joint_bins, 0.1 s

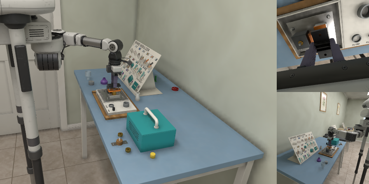R joints -74 92 88 130 87 91 135, 603 60 952, 0 1 -100, -19 -98 -1, 33. Torso joints 677. Base. Camera 13 -1093 1490, 50 76 -41, 85 -52 7

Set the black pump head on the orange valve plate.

128 128 128 128 128 128 128 0 128 128 128 128
